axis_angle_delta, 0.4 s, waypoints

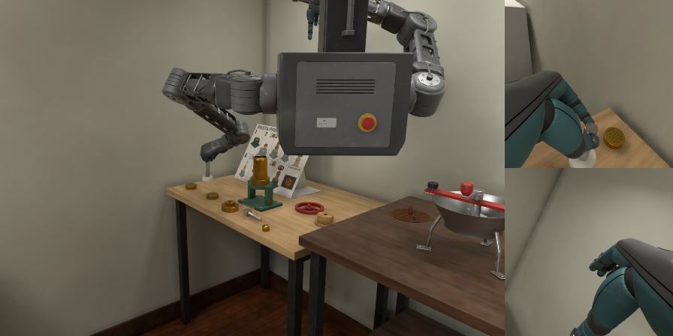R 517 15 694, 52 1 -85, 84 -19 51, 96, tips 15 -12 123, 21 106 124, 4 106 125, -13 107 122. L 585 436 161, 63 22 -74, 33 -94 0, 3, tips 14 -35 124, 16 -61 125, 6 -45 63, -10 -42 56. Base. Camera -1128 221 564, 97 1 -25, 1 -100 0

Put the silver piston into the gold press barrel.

right position: 0.0 0.0 0.0; thumb: 0.0 0.0 0.0; index: 0.0 0.0 0.0; ring: 0.0 0.0 0.0
left position: -3.9 -6.9 6.2; rotation: -0.02 -0.03 -1.00 3.0; gripper: 0.0; thumb: 0.7 -3.9 -2.1; index: 0.8 3.8 -2.2; middle: 0.0 0.0 0.0; ring: 0.0 0.0 0.0
base: 0.0 0.0 0.0
